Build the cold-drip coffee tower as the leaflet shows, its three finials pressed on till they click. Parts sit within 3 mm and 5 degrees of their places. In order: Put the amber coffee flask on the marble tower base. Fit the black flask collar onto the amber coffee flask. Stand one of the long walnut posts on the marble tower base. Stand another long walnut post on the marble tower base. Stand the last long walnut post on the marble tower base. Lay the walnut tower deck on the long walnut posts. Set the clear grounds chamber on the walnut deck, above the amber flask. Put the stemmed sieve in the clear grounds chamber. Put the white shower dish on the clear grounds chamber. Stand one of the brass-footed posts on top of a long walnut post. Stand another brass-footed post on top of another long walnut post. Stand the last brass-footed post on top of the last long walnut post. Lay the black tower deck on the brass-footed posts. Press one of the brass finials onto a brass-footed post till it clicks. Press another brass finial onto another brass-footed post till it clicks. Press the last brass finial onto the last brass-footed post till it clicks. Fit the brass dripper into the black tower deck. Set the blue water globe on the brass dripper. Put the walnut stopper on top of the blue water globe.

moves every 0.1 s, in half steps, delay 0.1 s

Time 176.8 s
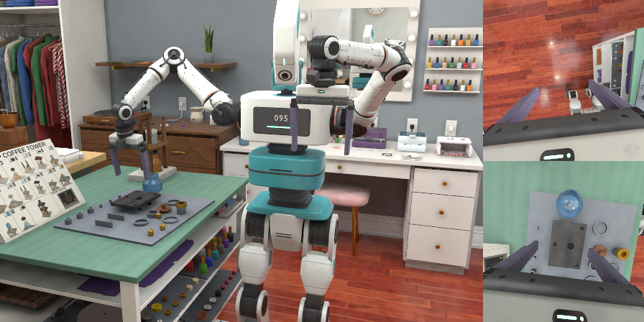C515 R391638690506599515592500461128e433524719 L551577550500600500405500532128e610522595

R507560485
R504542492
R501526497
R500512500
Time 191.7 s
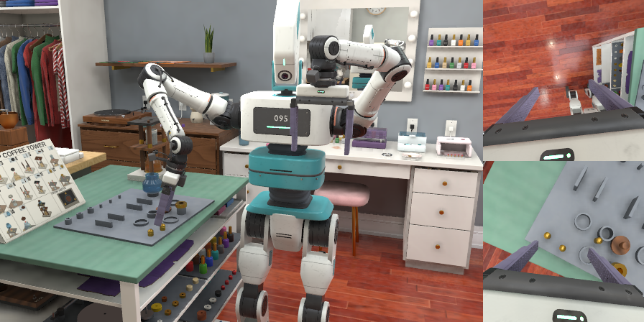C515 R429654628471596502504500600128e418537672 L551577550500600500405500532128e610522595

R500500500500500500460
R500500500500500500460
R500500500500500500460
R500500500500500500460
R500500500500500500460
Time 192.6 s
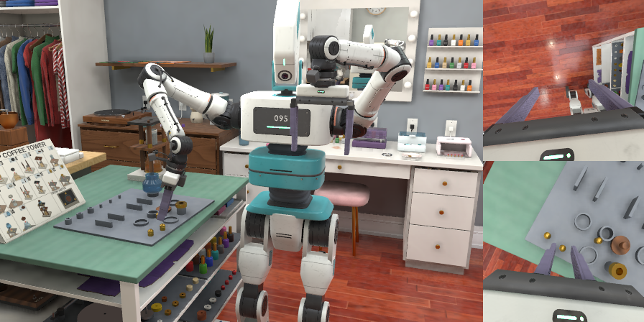C515 R429654628471596502504500600038e418537672 L551577550500600500405500532128e610522595

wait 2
R500516500
R498532501
R497538499
R499538498
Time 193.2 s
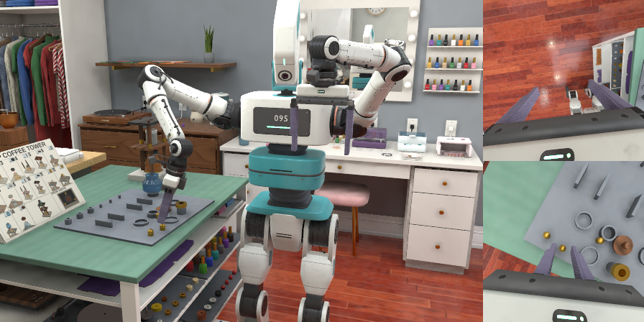C515 R429658628471596502504500600038e418539670 L552577550500600500405500532128e610522595

R500530500
R500520500
R500510500
hold
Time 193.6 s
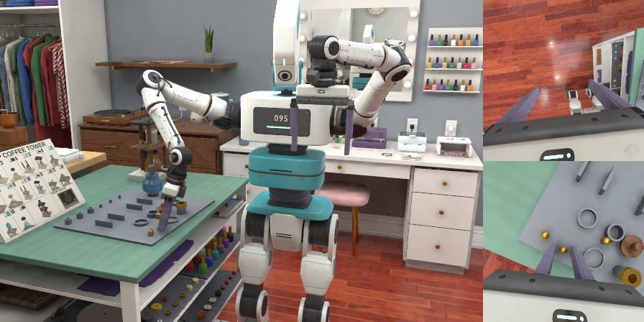C515 R429664628471596502504500600038e418543666 L551577550500600500405500532128e610522595

hold
R500500500500500500462
hold
hold
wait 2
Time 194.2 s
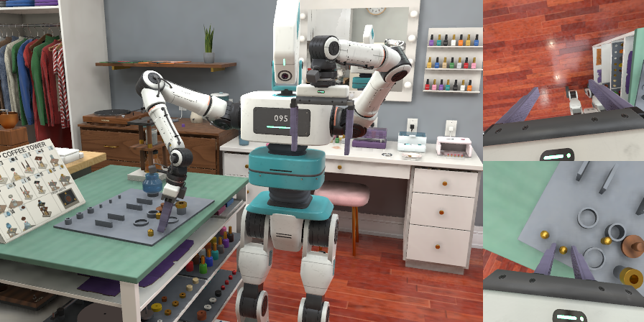C515 R429665628471596502504500600038e418543665 L552577550500600500405500532128e610522595

hold
hold
hold
R500482500
R494462502499502503500
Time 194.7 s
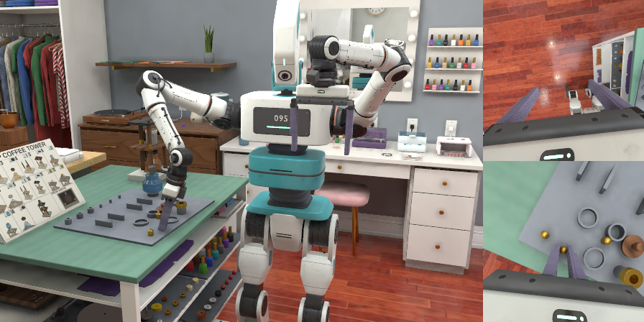C515 R429664628471596502504500600019e418543665 L551577550500600500405500532128e610522595

R472444510501506502500
R450434515500510500500
R434434523500514500500
R424438533503516501500
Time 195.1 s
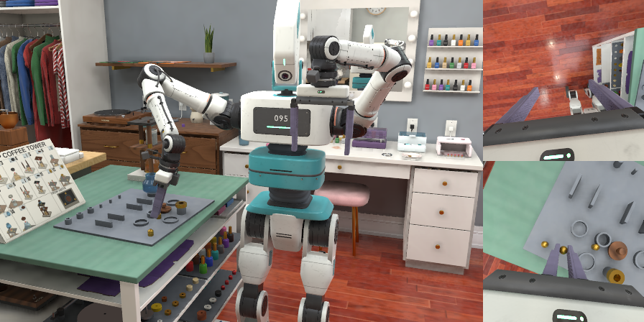C515 R421651630471596502510501600019e417538678 L552577550500600500405500532128e610522595

R420442538503516501500e502494584
R420448545501516502500e506494578
R420450551501518502500
R422452555503518501500
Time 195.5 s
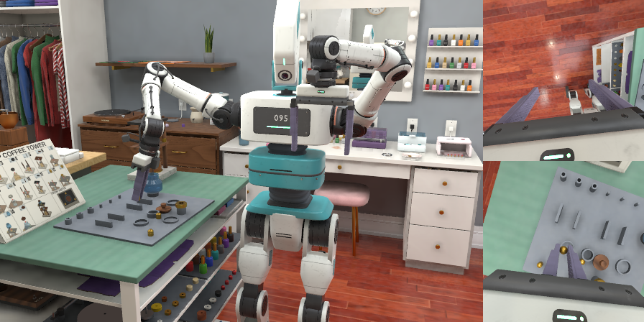C515 R404639639472596505522501598019e416537698 L551577550500600500405500532128e610522595

R424454560503516503500
R426454566503516503500
R429456569501516502500e531474542
R433458574501516502500
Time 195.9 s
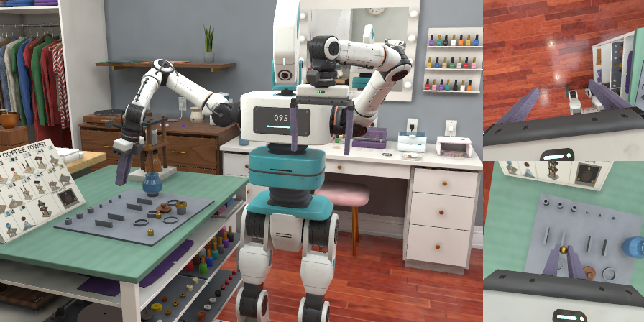C515 R389630650473596509532500595019e420535712 L552577550500600500405500532128e610522595

R438460577503516501500
R443460579503516501500
R446462582501516502500
R450464587501516502500
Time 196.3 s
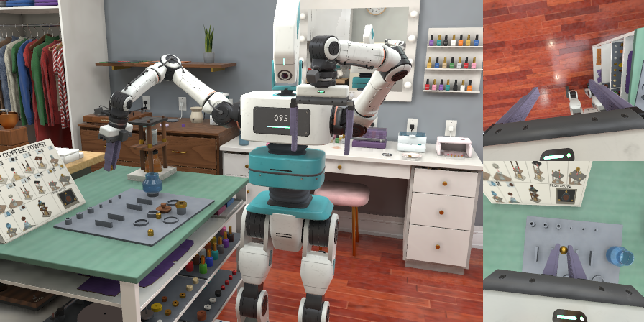C515 R375621667474596512543500590019e427531721 L551577550500600500405500532128e610522595

R455464590503516501500
R459466590503514501500
R464468593502514499500
R468468596500514500500
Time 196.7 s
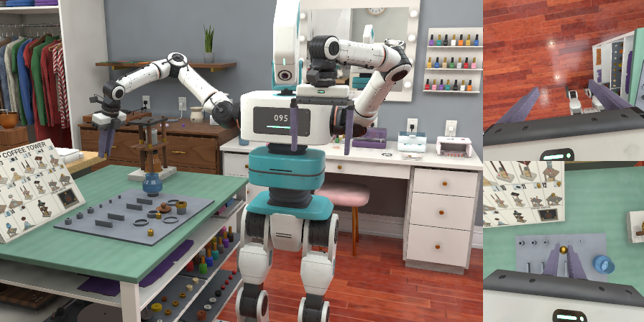C515 R364613689475596516555500584019e433529728 L551577550500600500405500532128e610522595

R474468596500514500500
R476468597503514501500
R482470600503514501500
R488472599502514499500e520496516
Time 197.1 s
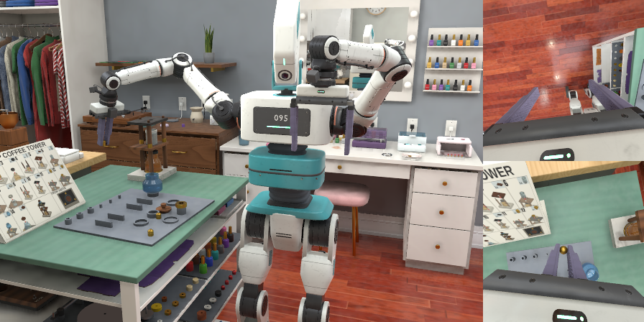C515 R358606711477596518563500577019e438529734 L552577550500600500405500532128e610522595

R492472600500514500500
R495472601501514502500
R499474602503514501500
R504474602502514499500
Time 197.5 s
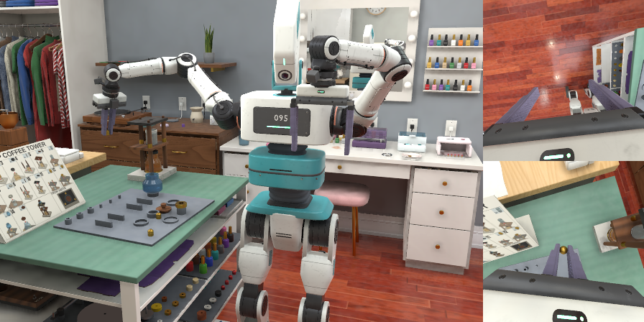C515 R356599734479596520571501570019e442530739 L552577550500600500405500532128e610522595

R509476600502514499500
R514476601503512501500
R518476602503512501500
R522476600500514500500e510504511
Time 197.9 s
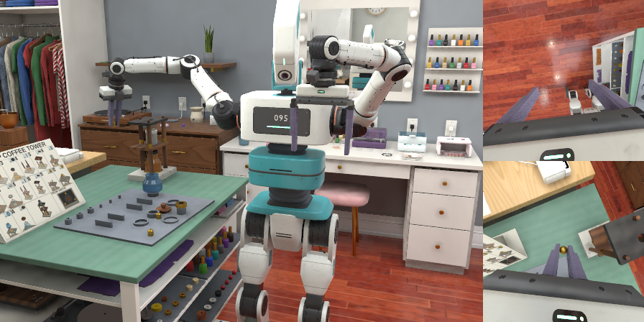C515 R358594756481596523578500563019e446532743 L551577550500600500405500532128e610522595

R526480599500514500500e510506509
R530480598502512499500e508510512
R533482596502512499500e506512513
R538484597502512499500e506512513
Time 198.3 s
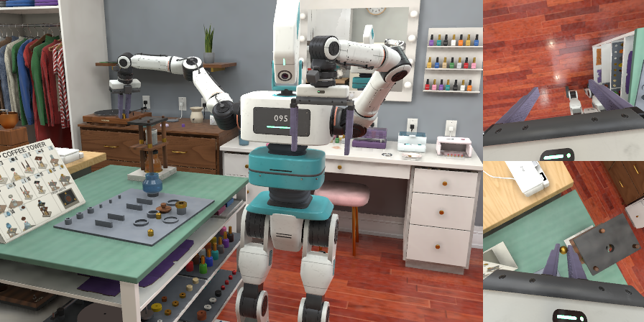C515 R364589779484596524584500555019e448534746 L551577550500600500405500532128e610522595

R540488592502512499500e506512511
R540490586502512499500
R537496570502510499500
R531502553502508499500
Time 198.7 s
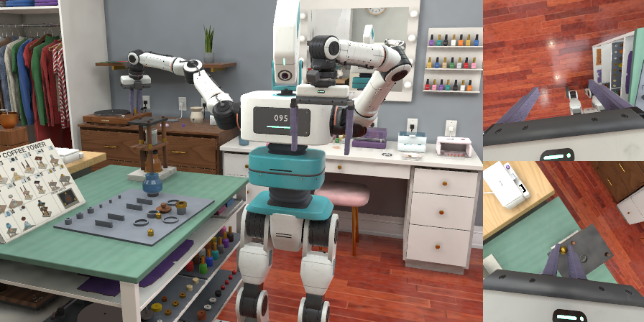C515 R373587798486596525588500547019e449537749 L552577550500600500405500532128e610522595

R517508532
R507512514
R501510504
hold
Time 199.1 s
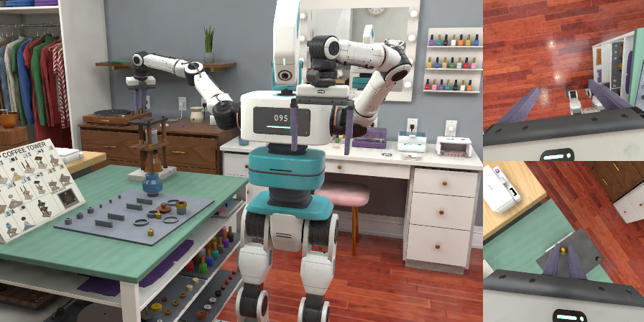C515 R376589804487596526589500545019e450540751 L552577550500600500405500532128e610522595

hold
hold
R500498500
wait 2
R500500500
R500502500
R500508500
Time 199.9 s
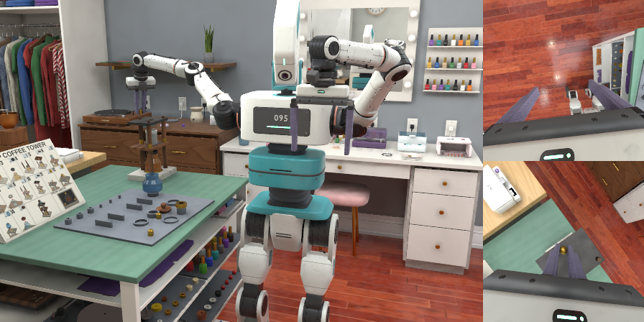C515 R376589804487596527589500545019e450540751 L551577550500600500405500532128e610522595

R497516499
R497516499
R500512500
R500512500
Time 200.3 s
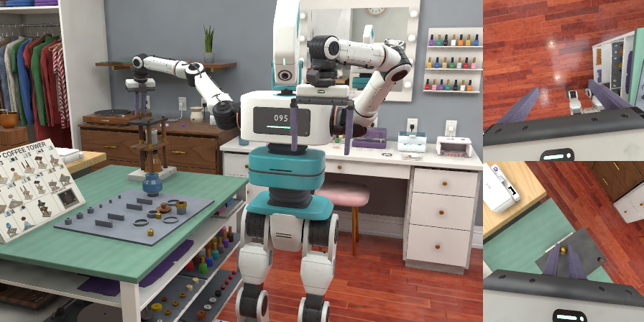C515 R376592804487596527589499545019e450540752 L551577550500600500405500532128e610522595

R500512500
R500514500
R500514500
hold
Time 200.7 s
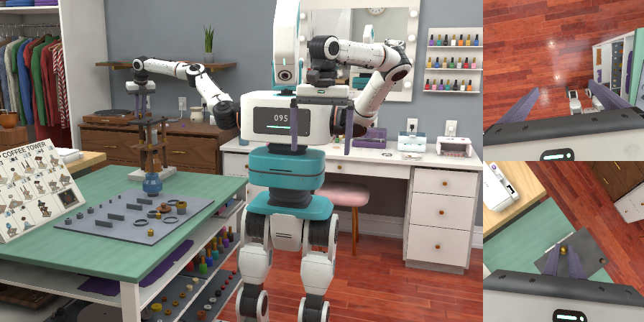C515 R376595804487596527589500545019e451541753 L551577550500600500405500532128e610522595

hold
hold
R500506500
R500510500
R501514502
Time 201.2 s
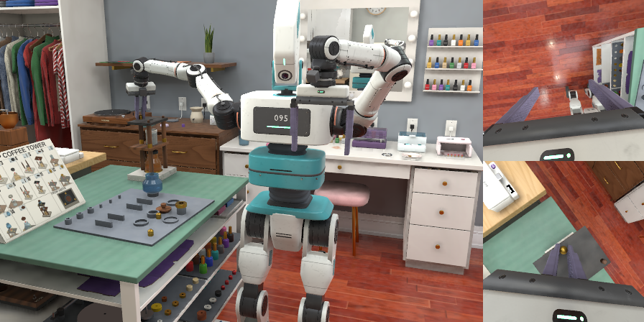C515 R376595804487595527589500545019e452542753 L552577550500600500405500532128e610522595

R501518502
R498524501
R498526501
R498528501
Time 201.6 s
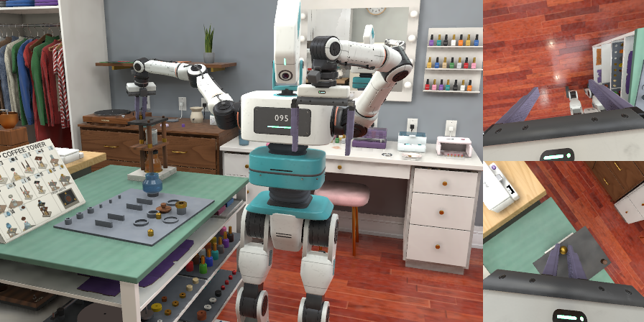C515 R376596804486595527589500545019e452542754 L552577549500600500405500532128e610522595

hold
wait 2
R498520501
R498512501497500497500
R498506501
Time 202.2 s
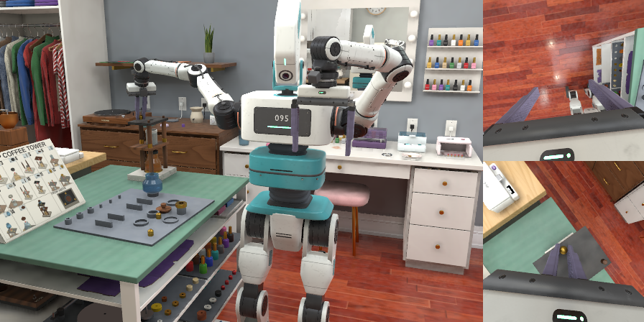C515 R376596804486595527589500545019e452542754 L552577549500600500405500532128e610522595

R500498500
R502494499
R502490499
hold
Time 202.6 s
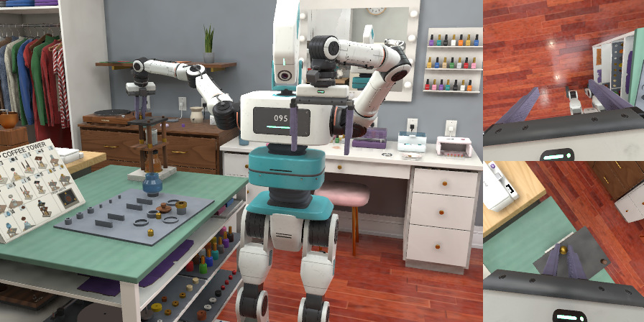C515 R376596805487596526589500545019e451542753 L551577550500600500405500532128e610522595

hold
R500498500
hold
hold
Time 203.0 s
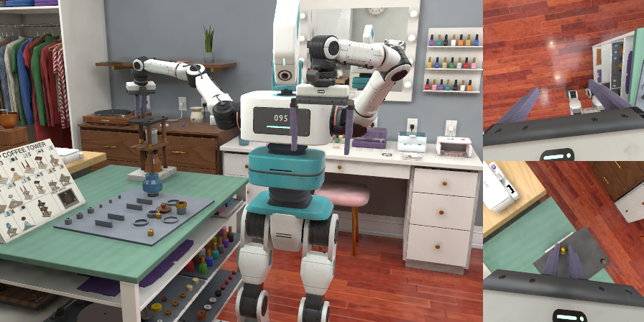C515 R376595804487596526589500545019e451542753 L551577550500600500405500532128e610522595

R502504499
R500510500
R500508500
hold
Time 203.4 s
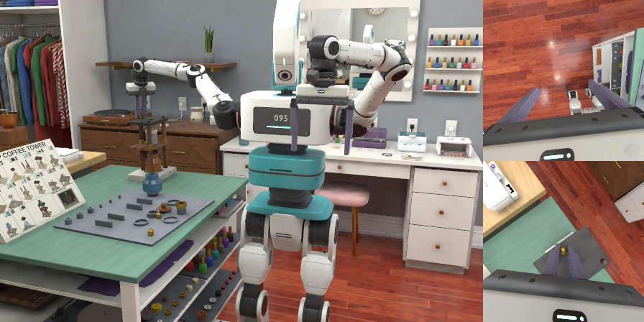C515 R376596805487596526589500545019e451542754 L551577550500600500405500532128e610522595

hold
R500504500500500500511
hold
hold
hold
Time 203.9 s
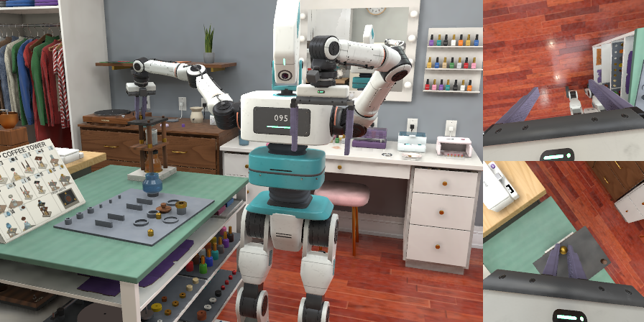C515 R376596804487595527589500545019e452542754 L552577550500600500405500532128e610522595

hold
hold
hold
hold
R500486500
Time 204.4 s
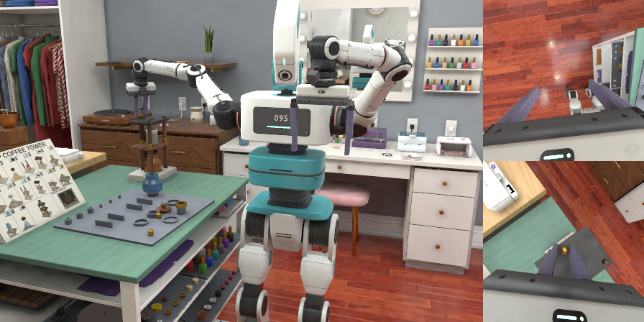C515 R376596804487595527589500545030e452542754 L552577550500600500405500532128e610522595

R500470500
R500468500
R500476500
R500488500
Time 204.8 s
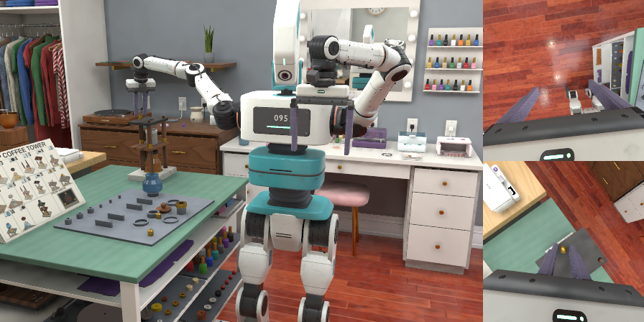C515 R376591804487596526589500545030e450541752 L552577550500600500405500532128e610522595

hold
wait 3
R501500502
hold
hold
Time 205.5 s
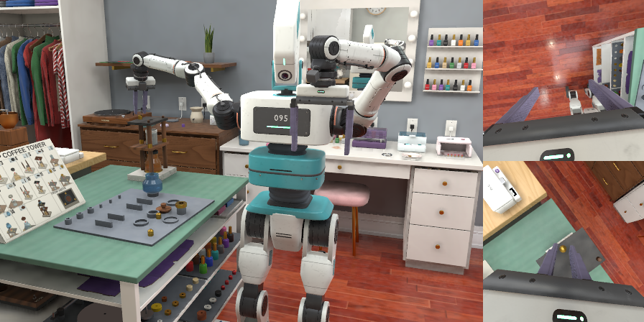C515 R376589805487596526589500545030e450540752 L551577550500600500405500532128e610522595

R500500500
hold
R500498500500500500508
R496486495
R490478484500498500500
R474484460500494500500e490482482
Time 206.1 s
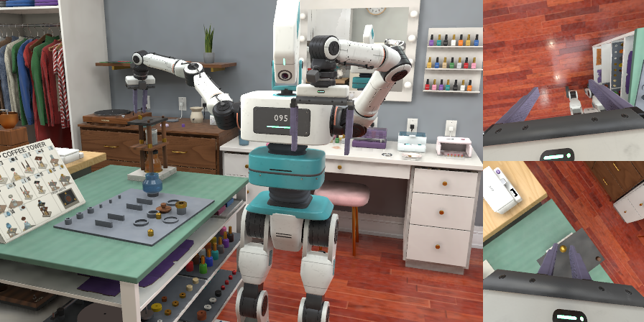C515 R376587804487596526589500545030e449540751 L552577550500600500405500532128e610522595

R459496436500490500500
R452506417500488500500
R451510409500486500500
R455514406500486500500
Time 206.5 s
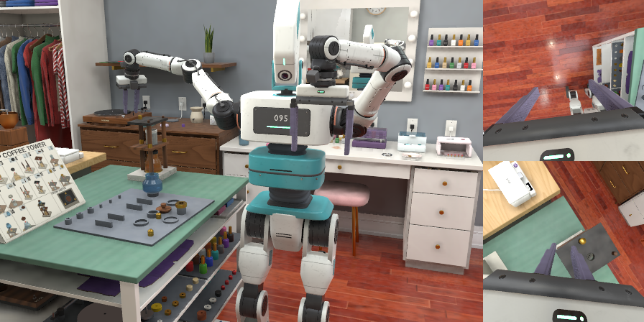C515 R367587789485596525585500552038e447536748 L551577550500600500405500532128e610522595

R456516403498484501500e490486482
R460518402498484501500
R465520400498486501500
R469522399498486501500
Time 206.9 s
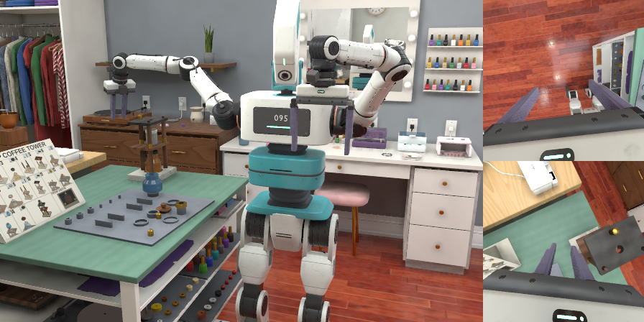C515 R359590770483595524580499560038e445533744 L551577550500600500405500532128e610522595

R473522399500484500500
R477522398498484501500
R484522398498486501500e485490480
R487524396498484501500e483490476
